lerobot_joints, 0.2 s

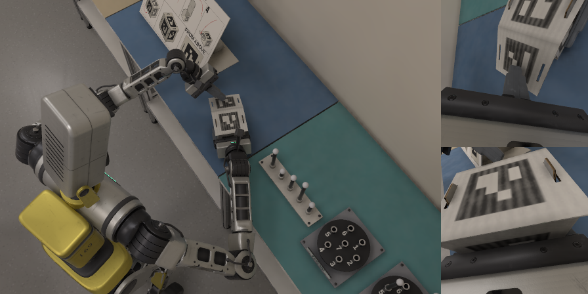R joints 29 43 -39 107 -118 37 -12, 527 -107 866, 61 66 -44, 73 -68 0, 91. L joints 57 8 -36 72 -118 77 -88, 585 -29 928, 26 -66 -70, -72 35 -60, 0. Torso joints 356. Camera -45 -550 2265, 32 27 -91, 62 -79 -2
{"right_j1.pos": 28.8, "right_j2.pos": 43.3, "right_j3.pos": -39.3, "right_j4.pos": 106.5, "right_j5.pos": -118.1, "right_j6.pos": 36.6, "right_j7.pos": -11.7, "right_grip.pos": 83, "left_j1.pos": 56.8, "left_j2.pos": 7.6, "left_j3.pos": -35.6, "left_j4.pos": 72.4, "left_j5.pos": -118.3, "left_j6.pos": 77.5, "left_j7.pos": -88.0, "left_grip.pos": 0, "t1.pos": 355.5}

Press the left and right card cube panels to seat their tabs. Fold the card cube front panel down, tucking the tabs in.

{"right_j1.pos": 28.9, "right_j2.pos": 43.3, "right_j3.pos": -39.4, "right_j4.pos": 106.3, "right_j5.pos": -117.8, "right_j6.pos": 36.7, "right_j7.pos": -11.8, "right_grip.pos": 81, "left_j1.pos": 55.6, "left_j2.pos": 6.0, "left_j3.pos": -35.4, "left_j4.pos": 67.5, "left_j5.pos": -114.0, "left_j6.pos": 77.8, "left_j7.pos": -91.5, "left_grip.pos": 0, "t1.pos": 355.3}
